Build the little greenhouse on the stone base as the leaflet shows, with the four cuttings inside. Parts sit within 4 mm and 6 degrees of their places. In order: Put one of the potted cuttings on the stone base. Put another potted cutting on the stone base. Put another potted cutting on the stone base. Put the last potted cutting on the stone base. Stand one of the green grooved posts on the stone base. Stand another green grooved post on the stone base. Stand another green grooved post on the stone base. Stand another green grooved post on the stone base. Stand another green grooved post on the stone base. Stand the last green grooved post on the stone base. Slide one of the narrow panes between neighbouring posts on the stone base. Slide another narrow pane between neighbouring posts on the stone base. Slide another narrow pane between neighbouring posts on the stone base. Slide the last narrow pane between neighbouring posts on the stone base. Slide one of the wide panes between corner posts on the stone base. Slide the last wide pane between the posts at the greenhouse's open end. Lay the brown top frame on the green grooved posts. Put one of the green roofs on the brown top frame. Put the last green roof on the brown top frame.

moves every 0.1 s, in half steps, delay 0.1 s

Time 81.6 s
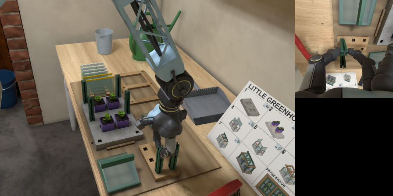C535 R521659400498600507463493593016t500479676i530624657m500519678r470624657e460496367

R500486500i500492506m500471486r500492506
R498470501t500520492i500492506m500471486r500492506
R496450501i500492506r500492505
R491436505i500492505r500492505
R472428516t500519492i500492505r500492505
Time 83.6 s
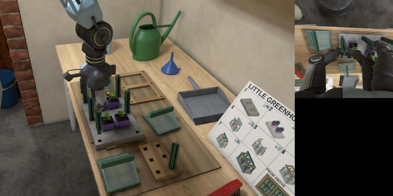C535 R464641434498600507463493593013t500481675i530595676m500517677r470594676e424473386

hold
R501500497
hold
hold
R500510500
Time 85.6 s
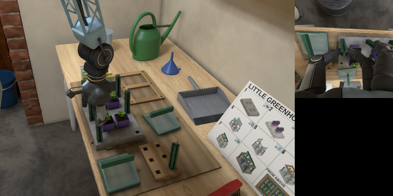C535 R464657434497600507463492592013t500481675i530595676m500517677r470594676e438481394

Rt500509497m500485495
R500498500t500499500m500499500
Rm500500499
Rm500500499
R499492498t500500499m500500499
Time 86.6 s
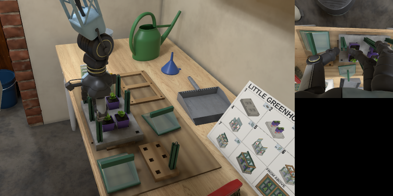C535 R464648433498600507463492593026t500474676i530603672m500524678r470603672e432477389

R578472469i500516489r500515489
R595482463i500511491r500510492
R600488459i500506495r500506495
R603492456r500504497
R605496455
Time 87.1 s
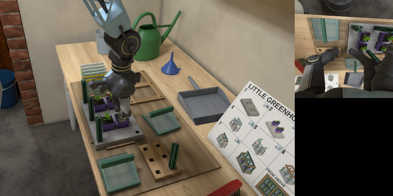C535 R487642425497600508463492593028t500473676i530624658m500525678r470623658e435478379

R606498457
R604502458
R604506458
R604510458
R602516458
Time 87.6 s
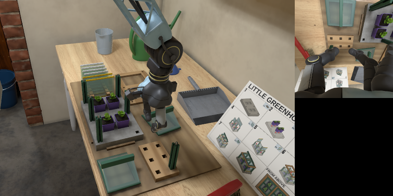C535 R515642413497600507463492593028t500473676i530624657m500525678r470625657e448486371

R591526462497500499500
R572538471
R545546482
R519550493
R504546499
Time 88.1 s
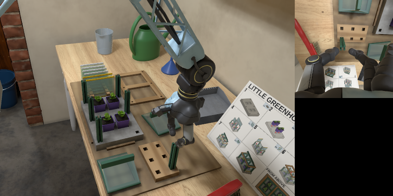C535 R534651405496600507463493593028t500473676i530624657m500525678r470625657e462498367

R498540501
R498528501
hold
hold
hold
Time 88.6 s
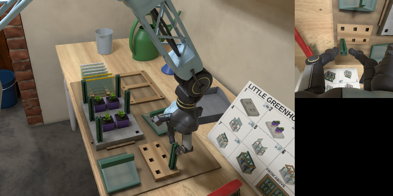C535 R534659405497600506463493593028t500473676i530624657m500525678r470625657e466503368

hold
Rt500501500m500499500
Rt500504500m500496500
Rm500493500
Rt500504500m500496500
Rt500504500m500496500
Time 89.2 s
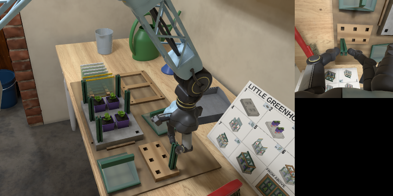C535 R533659405497600506463493593021t500476675i530624657m500520678r470625657e466503368

Rt500504500m500496500
Rt500501500
Rt500507497i500498502m500488495r500498501
Rt500515494i500493506m500476489r500495504
Rt500522490m500468483r500493506
R500498500i500492506r500492506
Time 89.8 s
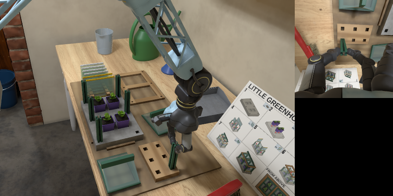C535 R533659405497600506463493593014t500480675i530620661m500516677r470621660e466503368

R500486500t500522490i500492506m500468484r500492506
R500472500i500492506r500492506
R499458503i500492505r500492505
R493450509i500492505r500492505
R478450529i500493504r500492505
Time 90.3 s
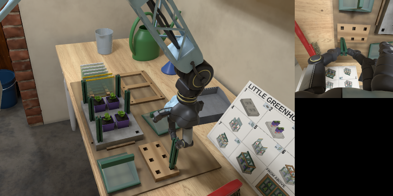C535 R533652406497600506463493593013t500480675i530608670m500516677r470608669e463500368

R462456549i500493504r500492505e466464529
R448462571e463466540
R440468582501500502500i500495502e464468542
R436474585
R436480585i500497501
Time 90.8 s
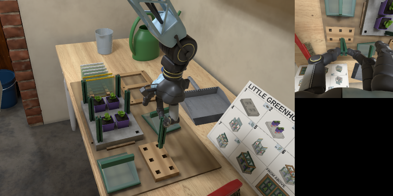C535 R521642422497600507463493593013t500480675i530599675m500516677r470599675e454491375

R435486588i500496501
R437488587
R441496582
R446506571
R463516547
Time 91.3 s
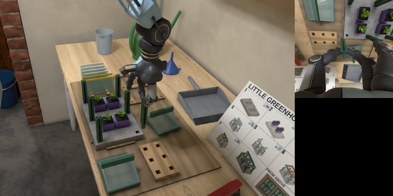C535 R505639444497600507463493593013t500480675i530594676m500516677r470599675e447486387

R483518523
R494514506
hold
hold
hold
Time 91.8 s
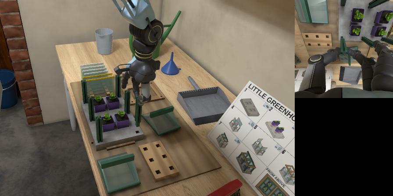C535 R501642449497600507463493593013t500480675i530594676m500516677r470599675e447487391

R502510499
R502522499
R502532499
R500532500
R498528501
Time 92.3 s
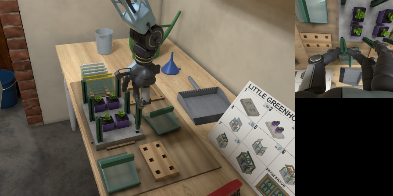C535 R501647449497600507463492593013t500480675i530594676m500516677r470599675e450489392

R500524500502498499500
R500526500
R499530498
R498528501
R498522501
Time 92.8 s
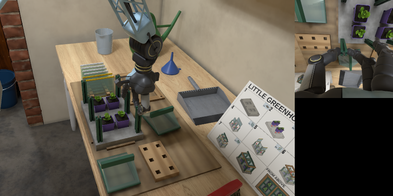C535 R501655449496600507463492592013t500480675i530594676m500516677r470599675e454493394

R500512500
hold
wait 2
Rt500511496m500483493
R500498500t500499500m500499500
Rm500501500
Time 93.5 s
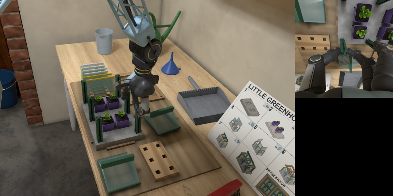C535 R501657449497600508463492592014t500480675i530594676m500517677r470599675e456494395

R499496498
R499484498t500500499
R500470500t500499500i500502499m500500499r500502499
R499454503t500496500i500504498m500504500r500503498
R494446508t500496500
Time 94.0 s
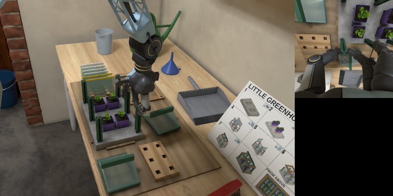C535 R501652449497600508463492592018t500478675i530595675m500519677r470600675e454492394

R481450530i500506498m500504500r500505497
R466464556i500513493m500502500r500513492
R455476579t500499501i500515491r500516489
R450482589i500516490m500501501r500514490
R445488593t500499501i500512492r500511491
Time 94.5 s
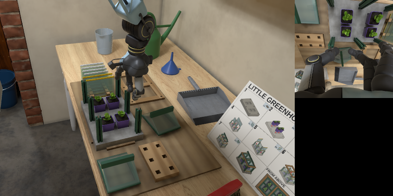C535 R493642462497600508463492592026t500474675i530610667m500523677r470615665e446487397

R444492596503500501500i500509493r500507494
R444496596i500507494
R446498595r500502498
R445500593
R445500593r500501499
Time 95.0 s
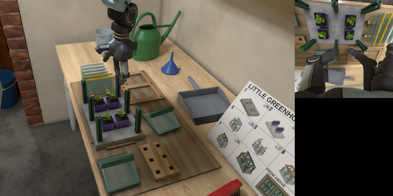C535 R478641487496600508463491592028t500473676i530623658m500524678r470624658e441487411

R445502593503500501500
R444504596
R444504596
R444506596
R445508593504500499500
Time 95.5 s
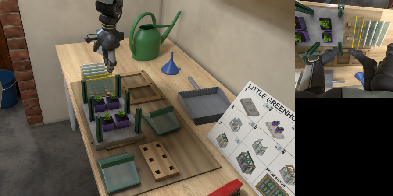C535 R463642512496600509463490592028t500473676i530624657m500524678r470624657e437492426

R445510593
R445512593
R446514595503500501500
R446518595
R447520590
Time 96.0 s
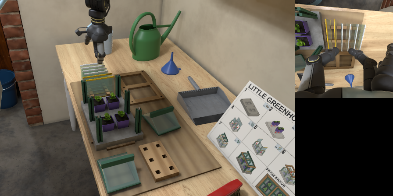C535 R449645537495599510463489592028t500473676i530624657m500524678r470624657e433499443

R450526583
R457532572
R473534545
R489528518
R499516503504500501500
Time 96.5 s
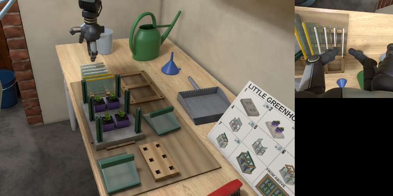C535 R438653555495599510463489592028t500473676i530624657m500524678r470624657e428510458

hold
hold
hold
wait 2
R501498497
hold
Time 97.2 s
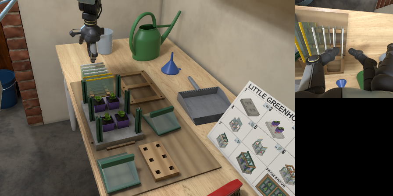C535 R438654555495599512463487592028t500473676i530624657m500524678r470624657e429511459

hold
hold
R500506500t500502500m500498500
R499512498t500505500m500494500
R499516498t500505500
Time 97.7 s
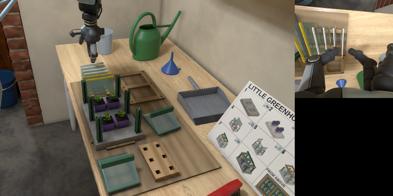C535 R438655555495599512463487592026t500474676i530624657m500523678r470624657e429511459

R500516500t500505500m500495500
R500516500t500503499m500496498
R498518501t500508497i500496504m500487495r500496504
R497518499t500502500i500501500m500499500r500501500
R498518501t500504499i500499501m500495499r500498502
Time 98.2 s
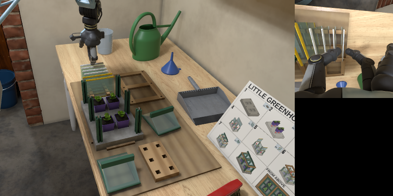C535 R438659555495599512463487592007t500482674i530623659m500512675r470623658e430514460

R497518503t500498501i500502498m500506502r500501499
R496518506t500499501r500502498
R496514508i500504496
R498512507t500499501m500502501
R499508503i500504496
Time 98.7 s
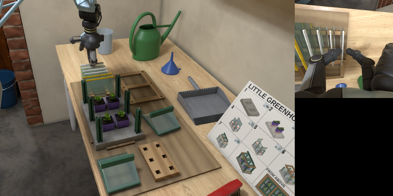C535 R437664556495599512463487592012t500481676i530622660m500517677r470622659e430517463

R500504500i500503497
hold
hold
Rt500503500m500497500r500502498
Rt500505500m500495500
Rm500495500
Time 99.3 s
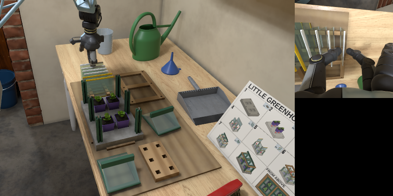C535 R437665557495599512463487592012t500482676i530621660m500517678r470623659e430518464

Rt500505500m500495500
Rt500505500m500495500
Rt500505500m500495500
R500492500t500504498i500503497m500493497
R500480500t500512494i500500499m500480490r500499500
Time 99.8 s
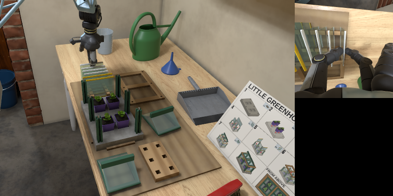C535 R437665556495599512463487592001t500487676i530621660m500511679r470622660e430518464

R499460498t500520489i500497503m500468481r500496504
R499442498t500522488i500494504m500467480r500493506
R500424500t500522488i500494504m500466480r500493505
R500410500500504500500i500493505r500493505
R504398494498512501500i500492505r500493504
